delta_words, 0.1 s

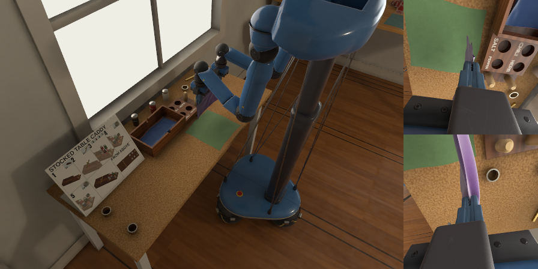R 108 1076 1413, -5 100 4, -83 -7 56, 2. L -5 1076 1242, -5 100 4, -83 -6 55, 2. Base. Camera 2050, 1 74 67, 100 -1 0

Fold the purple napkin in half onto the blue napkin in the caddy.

R left 3 up 1 near 3 close 2 L left 3 up 2 near 3 tipaway 0 close 2 B500500500
